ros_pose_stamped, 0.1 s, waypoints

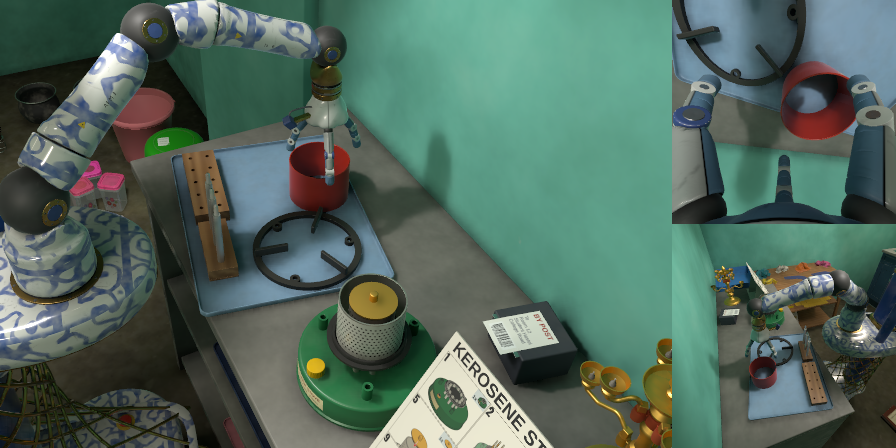R 606 179 165, 1 -2 -100, 15 99 -2, 142, tips 0 -82 147, 71 41 147, -71 41 147. Base. Camera 284 -960 1052, 22 70 -68, 96 -26 4
pose: {position: {x: 0.6057, y: 0.1791, z: 0.1650}, orientation: {x: 0.076, y: 0.997, z: -0.010, w: 0.007}}
gripper: {position: 0.1421}
thumb: {thumb_x: 0.0000, thumb_y: -0.0819, thumb_z: 0.1467}
index: {index_x: 0.0710, index_y: 0.0411, index_z: 0.1469}
middle: {middle_x: -0.0712, middle_y: 0.0415, middle_z: 0.1466}
base: {forward: 0.0000, left: 0.0000, turn_left: 0.000}

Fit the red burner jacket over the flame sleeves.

pose: {position: {x: 0.6107, y: 0.2375, z: 0.1448}, orientation: {x: 0.056, y: 0.998, z: -0.005, w: 0.000}}
thumb: {thumb_x: 0.0000, thumb_y: -0.0818, thumb_z: 0.1467}
index: {index_x: 0.0710, index_y: 0.0410, index_z: 0.1469}
middle: {middle_x: -0.0711, middle_y: 0.0415, middle_z: 0.1467}
base: {forward: 0.0001, left: 0.0006, turn_left: 0.000}
